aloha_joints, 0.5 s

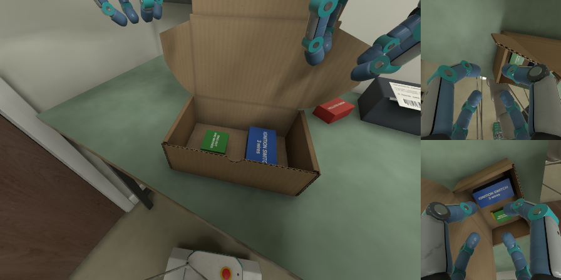R joints 71 42 -57 123 86 -97 -13, 347 -103 1005, 1 11 -99, -26 96 10, 47, tips 0 -31 122, 29 0 122, 0 29 122, -30 0 122. L joints 69 47 -50 104 -88 100 28, 429 157 1023, -9 -14 -99, 76 -65 2, 40, tips 0 27 123, 26 0 123, 0 -26 123, -26 0 122. Torso joints 474. Base. Head 8 48. Camera 155 11 1065, 66 9 -74, 14 -99 0
[1.202, 0.816, -0.871, 1.814, -1.536, 1.745, 0.492, 0.32, 0.000, 0.027, 0.123, 0.026, 0.000, 0.123, 0.000, -0.026, 0.123, -0.026, 0.000, 0.122, 1.241, 0.739, -0.991, 2.151, 1.493, -1.687, -0.227, 0.38, 0.000, -0.031, 0.122, 0.029, 0.000, 0.122, 0.000, 0.029, 0.122, -0.030, 0.000, 0.122, 0.474, 0.000, 0.000, 0.000, 0.140, 0.837]

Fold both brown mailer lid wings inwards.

[1.245, 0.732, -0.881, 1.629, -1.538, 1.735, 0.045, 0.31, 0.000, 0.026, 0.124, 0.026, 0.000, 0.123, 0.000, -0.026, 0.123, -0.026, 0.000, 0.123, 1.156, 0.956, -0.859, 2.006, 1.596, -1.629, -0.916, 0.29, 0.000, -0.027, 0.124, 0.026, 0.000, 0.124, 0.000, 0.025, 0.124, -0.025, 0.000, 0.124, 0.474, 0.000, 0.000, 0.000, 0.141, 0.836]
